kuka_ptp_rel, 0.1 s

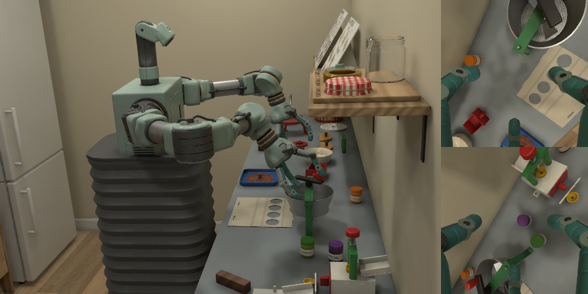R joints 101 59 -99 131 -154 96 48, 519 -286 257, 61 -9 -78, -79 0 -62, 95, tips 0 -55 146, 48 28 147, -48 27 147. L joints 89 27 -76 116 -146 120 -78, 494 69 267, 33 -8 -94, -53 -84 -11, 99, tips 0 57 147, 50 -29 147, -50 -29 147. Torso joints 451. Base. Camera 474 -1636 800, -13 94 -30, 99 12 -6

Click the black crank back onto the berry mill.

R: PTP_REL {A1 -0.05, A2 -0.01, A3 0.05, A4 0.00, A5 -0.03, A6 0.03, A7 -0.02}
R: GRIP(94.8)
L: PTP_REL {A1 0.21, A2 3.82, A3 -0.46, A4 2.96, A5 -1.90, A6 -1.29, A7 -0.37}
L: GRIP(99.6)
